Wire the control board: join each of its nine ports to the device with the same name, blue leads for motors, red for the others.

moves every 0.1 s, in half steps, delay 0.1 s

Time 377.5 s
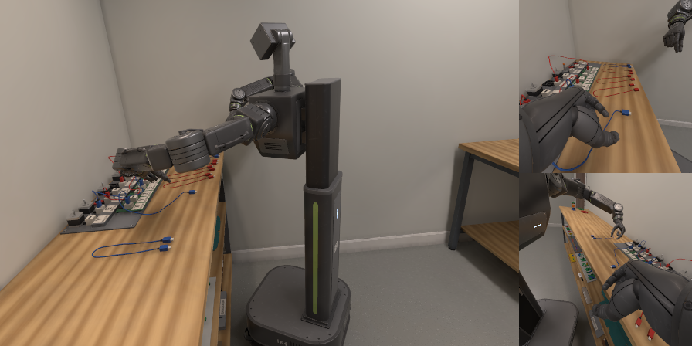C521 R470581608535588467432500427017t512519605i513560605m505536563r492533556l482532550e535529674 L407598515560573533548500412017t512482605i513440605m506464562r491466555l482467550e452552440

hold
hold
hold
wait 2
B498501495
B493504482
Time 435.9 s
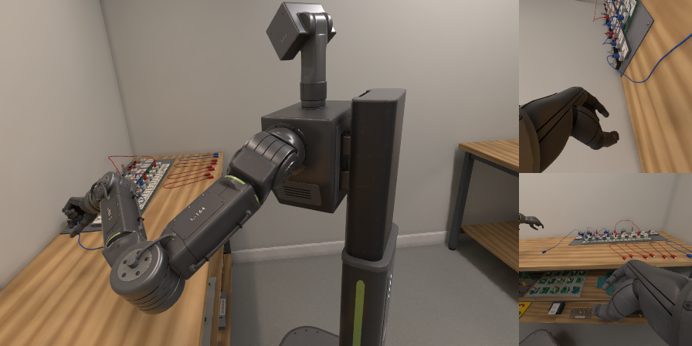C521 R512598575486572432402500520017t512519605i513560605m505536563r492533556l482532550e600566553 L372596425436571470556515418017t513481604i513440605m505463562r492466556l482467550e449582357

B503496524
B501498511
B501497511
B502495522
B504492539
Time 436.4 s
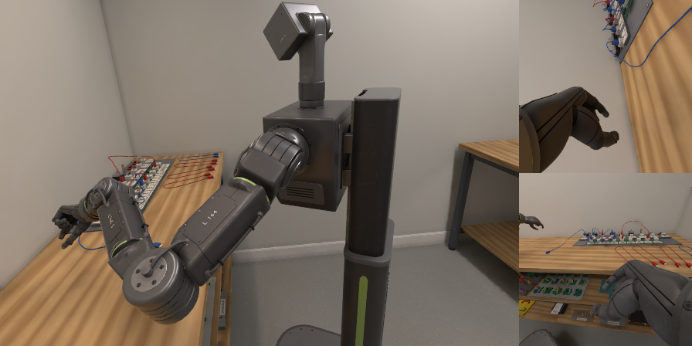C521 R502597574491572431401500512017t512519605i513560605m505536563r492533556l482532550e590566560 L374596414439571465562515423017t513481604i513440605m505463562r492466556l482467550e456582352

B506489553
B508487564
B508485571
B509484576
B509484577
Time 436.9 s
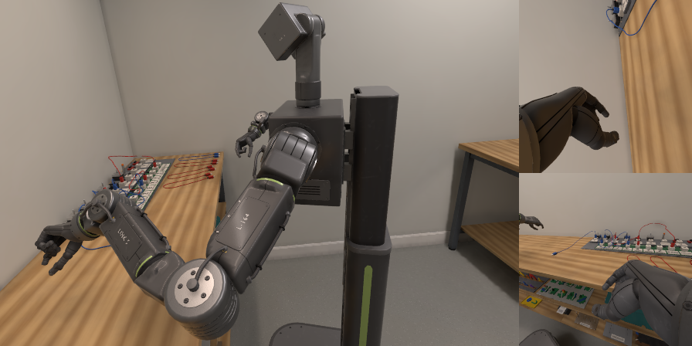C521 R474598570506572431400500491017t512519605i513560605m505536563r492533556l482532550e566566574 L382596387447571453576515437017t513481604i513440605m505463562r492466556l482467550e474582344

B509485576
B508486570
B507487561
B505490549
B503493536
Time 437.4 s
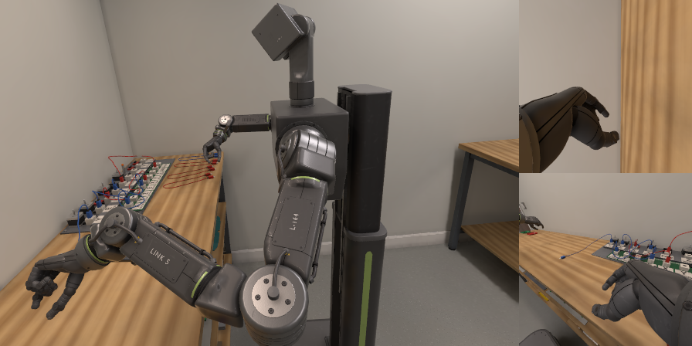C521 R444598558523572434406500467017t512519605i513560605m505536563r492533556l482532550e531566584 L400596358460571442589515458017t513481604i513440605m505463562r492466556l482467550e501582338

B502496521
B501498510
B499497512
B497495526
B496491542
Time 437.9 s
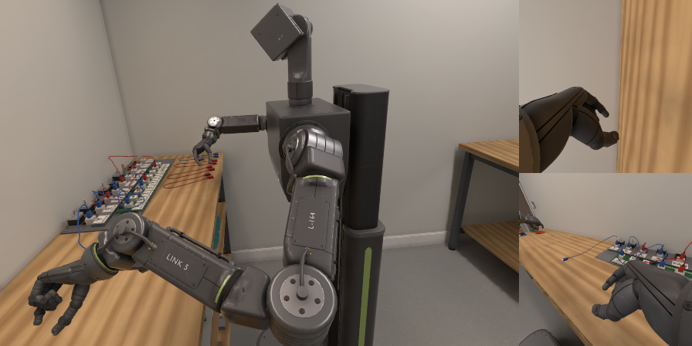C521 R435597552528572437409500459017t512519605i513560605m505536563r492533556l482532550e517566586 L409596348466571439593515466017t513481604i513440605m505463562r492466556l482467550e513582338

B495488555
B494485565
B493484573
B493484577
B493484577
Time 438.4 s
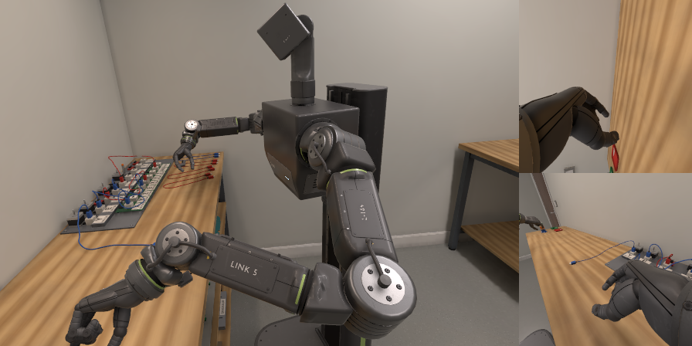C521 R420597536541572444419500442017t512519605i513560605m505536563r492533556l482532550e497566586 L436596331479571433598515485017t513481604i513440605m505463562r492466556l482467550e536582341

B493484574
B494485568
B495487559
B496490547
B497493533
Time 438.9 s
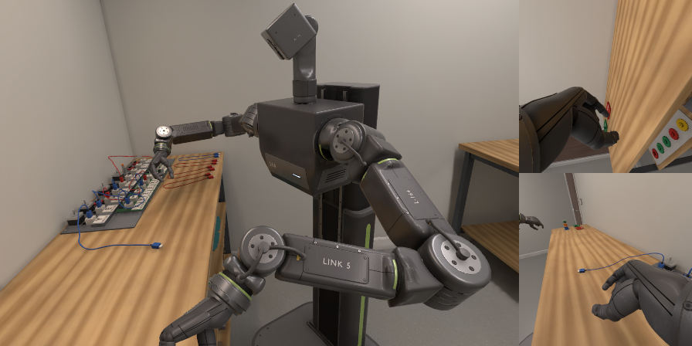C521 R408597513553572455435500424017t512519605i513560605m505536563r492533556l482532550e469566580 L472596318496571430598515509017t513481604i513440605m505463562r492466556l482467550e568582353

B498497518
B499498509
B498497514
B496494529
B494491545
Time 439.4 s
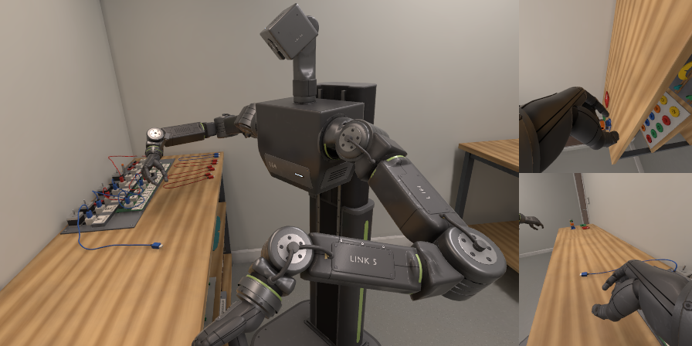C521 R405597506556572459441500419017t512519605i513560605m505536563r492533556l482532550e461566576 L483596316501571430598515516017t513481604i513440605m505463562r492466556l482467550e577582358

B493489557
B492487566
B492485573
B491484577
B491484577
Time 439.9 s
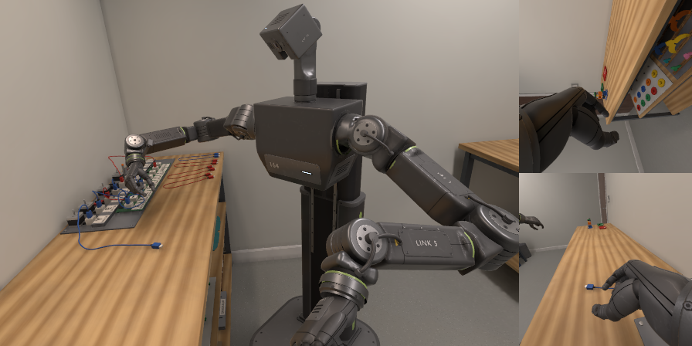C521 R401597480565572474463500407017t512519605i513560605m505536563r492533556l482532550e436566561 L523596315518571432590515540017t513481604i513440605m505463562r492466556l482467550e605582380

B491485573
B493487566
B494489557
B495491544
B496494530
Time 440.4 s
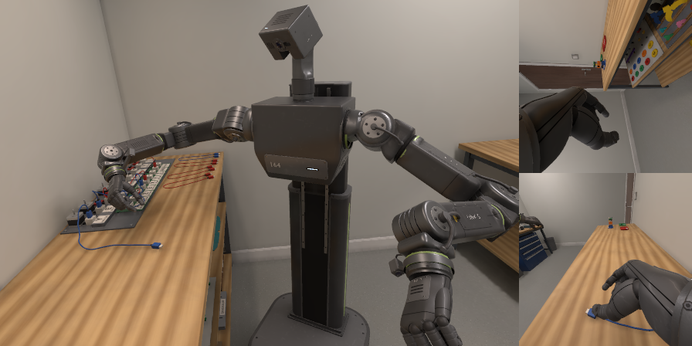C521 R402597458569572488483500401017t512519605i513560605m505536563r492533556l482532550e421566546 L556596322532571437580515558017t513481604i513440605m505463562r492466556l482467550e622582400

B498497514
hold
hold
hold
hold
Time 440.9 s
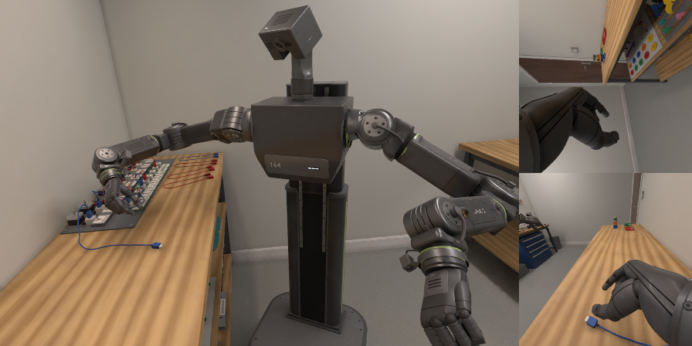C521 R403597454569572491487500401017t512519605i513560605m505536563r492533556l482532550e417566541 L562596324534571438578515561017t513481604i513440605m505463562r492466556l482467550e625582407

hold
R502530502
R500562502
R500590502500502500500
R499600504e494504489
R499592504
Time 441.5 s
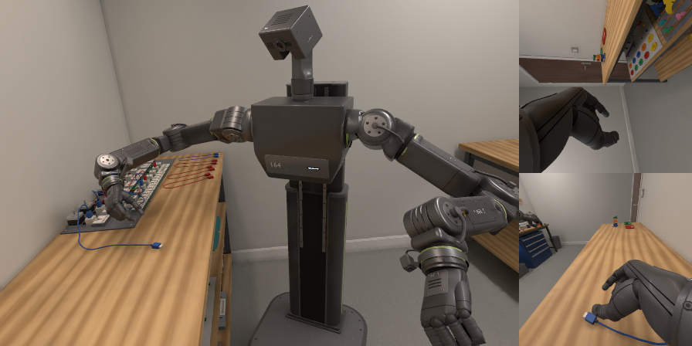C521 R403605454569572491486500401017t512519605i513560605m505536563r492533556l482532550e417567541 L562596324534571438578515561017t513481604i513440605m505463562r492466556l482467550e625582407

R499576504500502502500
R499548504
hold
R502508502
hold
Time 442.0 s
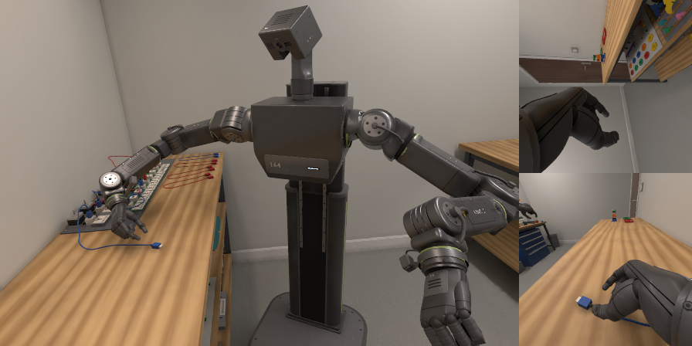C521 R402619454569572490485500401017t512519605i513560605m505536563r492533556l482532550e416568539 L562596324534571438578515561017t513481604i513440605m505463562r492466556l482467550e625582407

hold
hold
R512506502500508500500
R522516502500514500500
R534528502500518500500
R539532498500518500500
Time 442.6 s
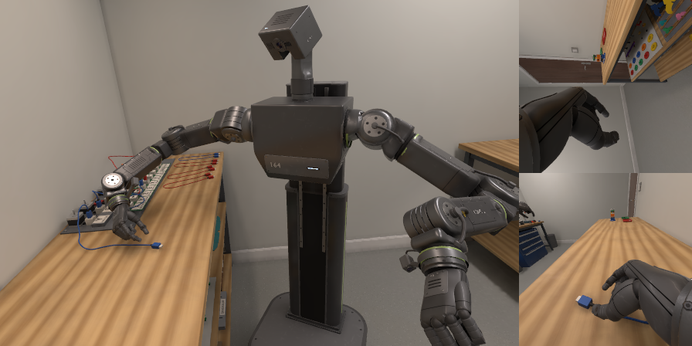C521 R404620454568572488482500402017t512519605i513560605m505536563r492533556l482532550e418569540 L562596324534571438578515561017t513481604i513440605m505463562r492466556l482467550e625582407

R537534498500514500500
R531530495
R523522496
Re498496500
hold
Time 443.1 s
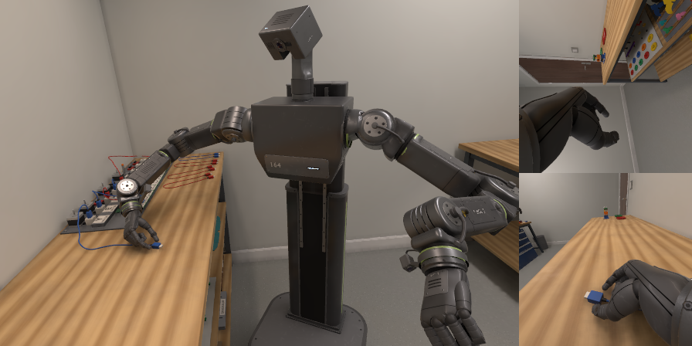C521 R410627453567572482474500403017t512519605i513560605m505536563r492533556l482532550e421572544 L562596324534571438578515561017t513481604i513440605m505463562r492466556l482467550e625582407

hold
hold
hold
Rt500506500i500496500
R502500502
Rt500506500i500496500
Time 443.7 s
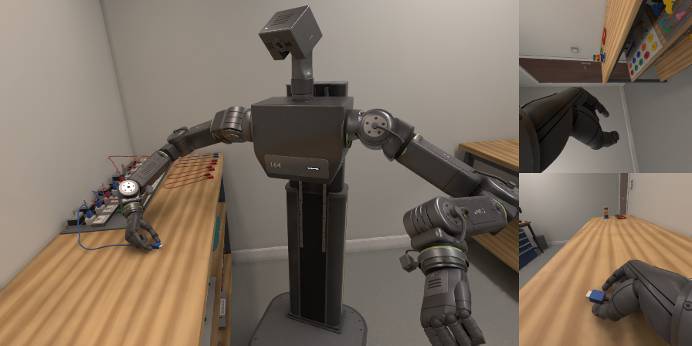C521 R411627453567572482474500403015t512520605i513559605m505536563r492533556l482532550e421572544 L562596324534571438578515561017t513481604i513440605m505463562r492466556l482467550e625582407

Rt500505500i500496500
Rt500505499i500496500
Rt500506499i500496500
Rt500504499i500497499
Rt500507498i501493498m500500498r500501498l500501499
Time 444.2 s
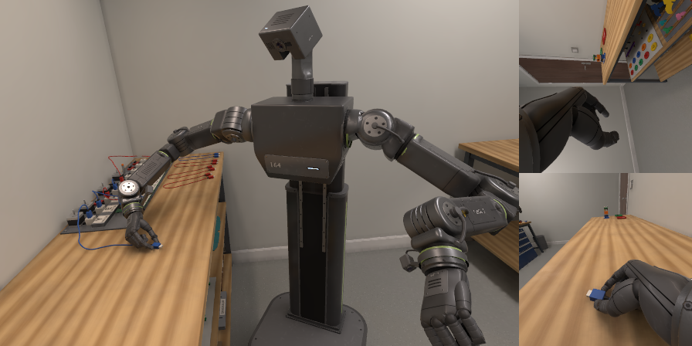C521 R411627453567572482474500403006t513527605i513554606m505536563r492533556l482532550e421572544 L562596324534571438578515561017t513481604i513440605m505463562r492466556l482467550e625582407

R502500500t500506498i501495498m500500497r500500497l500500498
Rt500504499i501496499
Rm500500497r500500498l500500498
Rr500501498
Rm500500498
hold
Rr500500499l500501499
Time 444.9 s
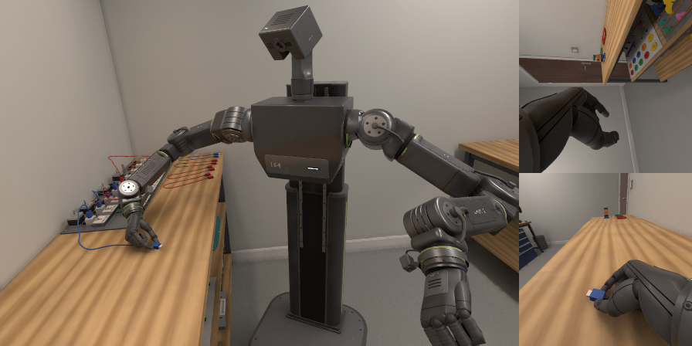C521 R411627453567572482474500403006t513527605i513554605m506537557r492534551l482533547e421572544 L562596324534571438578515561017t513481604i513440605m505463562r492466556l482467550e625582407

hold
R502488500500500502500
R502468500501498506500e509502510
R504446501502498514500e517504519
R506432503502496527500e520502524
R506426503502494535500t500505499i500495499e522506524
R506424501503494541500t500506498i500494498m500500499l501500499e521506522
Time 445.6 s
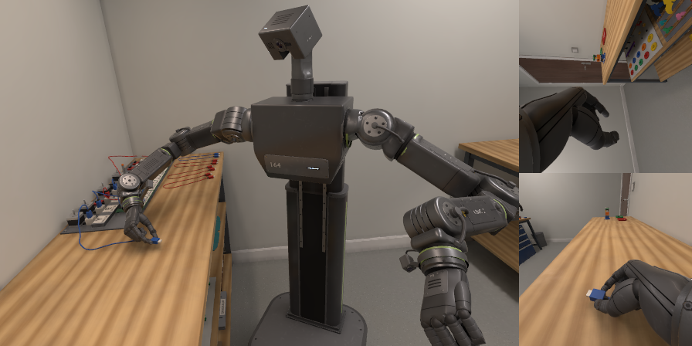C521 R411620453561578483475499403006t513527605i513554605m506537557r492534551l482534546e424572547 L562596324534571438578515561017t513481604i513440605m505463562r492466556l482467550e625582407

R506422501505492543500t501507498i501493498m500501498r500501499e518512515
R506422501505494545500t501508498i501492498r500501498l500501498e515514509
R508424501505492543500t501509498i501492498m500500498e510518502
R506430501503494541500t501510497i501491497m500500498r500501498e507520497
R506440501502494535500i502490497m500500498l500500499e503516494
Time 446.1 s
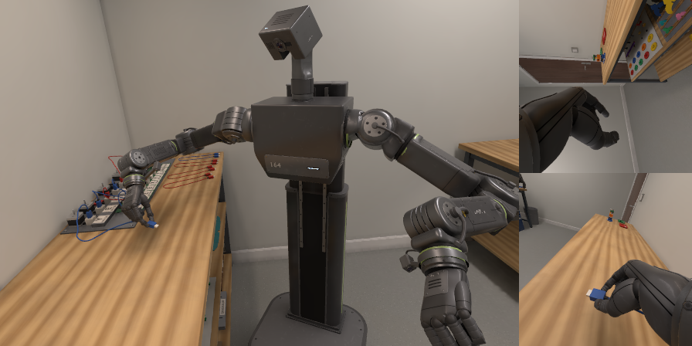C521 R411607453538592488480495402006t513527605i513554605m506537555r492535549l482535544e427574549 L562596324534571438578515561017t513481604i513440605m505463562r492466556l482467550e625582407

R504450501501496529500r500501498
R504462501503496521500
hold
hold
Rt501508498i501492498m500501499
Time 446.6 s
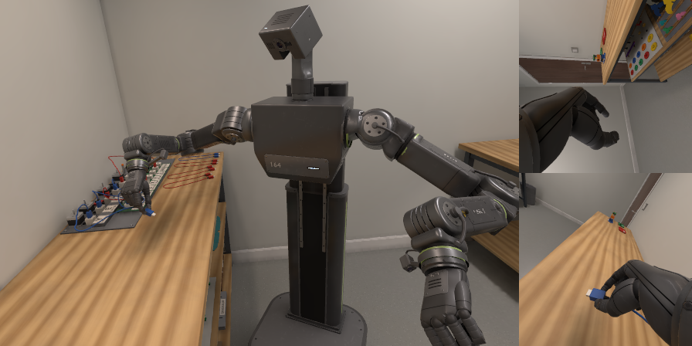C521 R411597453520598491485494401005t513528604i513554605m506537553r492536547l482535543e427576549 L562596324534571438578515561017t513481604i513440605m505463562r492466556l482467550e625582407

R502498502t500505499i500495499m500501500r500500501
Rt500503499i500496499m500500502r500499502l501500501
Rm500499503l501500502
Rr500499502 B500500499
Rl500499501 B497498490
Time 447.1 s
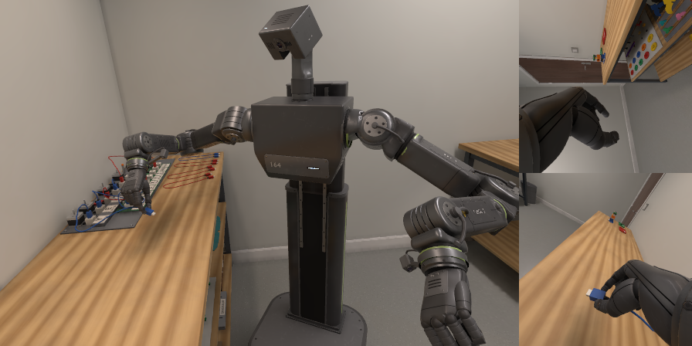C521 R411597453520598491485494401007t513527605i513554605m506537555r492536549l482535544e427575549 L562596324534571438578515561017t513481604i513440605m505463562r492466556l482467550e625582407

B491496473
B485493455
B481491442
B479490436
B479491437
